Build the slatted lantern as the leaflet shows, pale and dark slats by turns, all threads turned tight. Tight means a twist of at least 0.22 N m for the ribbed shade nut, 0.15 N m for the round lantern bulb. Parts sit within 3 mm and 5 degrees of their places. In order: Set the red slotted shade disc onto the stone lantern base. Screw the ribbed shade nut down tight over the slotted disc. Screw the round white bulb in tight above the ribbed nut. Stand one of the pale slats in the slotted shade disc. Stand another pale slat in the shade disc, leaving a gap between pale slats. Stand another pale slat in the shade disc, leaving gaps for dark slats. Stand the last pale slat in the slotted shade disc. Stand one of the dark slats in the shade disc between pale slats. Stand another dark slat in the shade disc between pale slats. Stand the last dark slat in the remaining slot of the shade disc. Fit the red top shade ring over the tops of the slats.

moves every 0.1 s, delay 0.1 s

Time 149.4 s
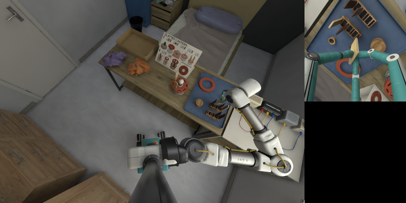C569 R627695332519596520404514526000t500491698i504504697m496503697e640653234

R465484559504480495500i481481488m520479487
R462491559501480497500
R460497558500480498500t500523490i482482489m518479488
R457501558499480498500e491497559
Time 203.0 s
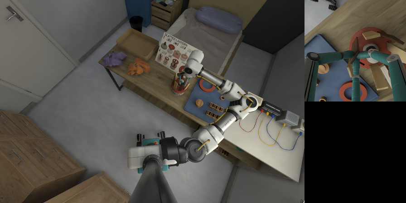C569 R560707370500600500515500599001t500491698i504505697m496505698e622648303

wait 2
R499499500
R500501500500501500500
R501503501
R501505502499502499500
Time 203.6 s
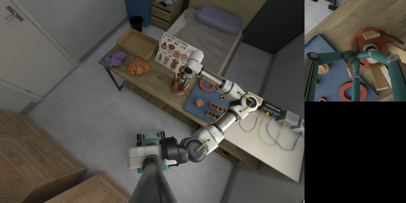C569 R561708370500600500516500599001t500491698i504505697m496505698e622649303

R501506501
R499506500
R499506499
R499506499
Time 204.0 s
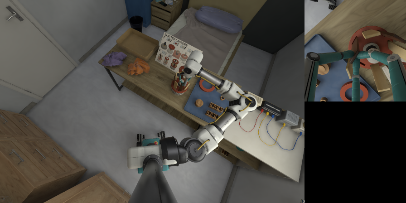C569 R561710371500600499517501599001t500491698i504505697m496505698e622649304

R499506498
R498506497
R498505495i478485488
R498504495t500520492
